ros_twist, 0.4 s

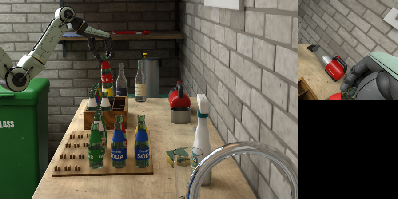R 619 -381 1200, 17 -16 -97, 62 -75 23, 16, tips 20 37 148, 31 71 150, 7 73 149, -14 52 68. Base. Camera -1303 -1178 1466, 93 29 -22, 29 -96 -1

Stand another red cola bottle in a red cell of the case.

twist: {linear: {x: 0.042, y: 0.033, z: -0.128}, angular: {x: -0.01, y: -0.02, z: 0.09}}
gripper: {position: 0.001}
thumb: {thumb_x: 0.000, thumb_y: 0.000, thumb_z: 0.000}
index: {index_x: 0.000, index_y: 0.000, index_z: 0.000}
middle: {middle_x: 0.000, middle_y: 0.000, middle_z: 0.000}
ring: {ring_x: 0.000, ring_y: 0.000, ring_z: 0.000}
cmd_vel: {linear: {x: 0.000, y: 0.000}, angular: {z: 0.000}}
